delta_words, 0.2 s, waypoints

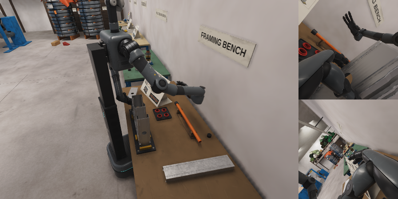R 207 655 1116, -93 2 36, 36 -1 93, 96, tips 17 -18 119, 30 111 121, 6 112 122, -19 112 118. L -121 823 1058, 21 0 -98, -98 1 -21, 84, tips 18 9 123, 28 -92 125, 6 -92 125, -17 -92 122. Base. Camera 984, -2 57 82, 100 3 0

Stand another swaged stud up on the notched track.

R right 0 tipaway 0t500500500i500500500m500500500r500499500 L left 1 down 2 away 1 tipaway 0 close 15t501468503i499520499m499511499r499505500 B500500500
